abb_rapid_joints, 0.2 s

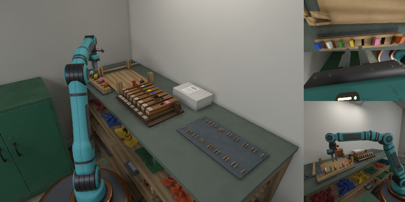R joints -65 19 70 0 91 -130, 397 715 1006, 0 -1 -100, 27 -96 1, 26. Base. Camera -12 -847 1610, 45 73 -51, 85 -53 -1
MoveAbsJ [-64.9,19.3,70.4,-0.5,90.5,-130.5], vmax, fine, tool0;
g_MoveTo 26.0;
Set_base [0.0,0.0,0.0];

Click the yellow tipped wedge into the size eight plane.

MoveAbsJ [-65.3,19.7,71.3,0.2,89.0,-130.6], vmax, fine, tool0;
Set_base [-0.2,0.2,0.0];
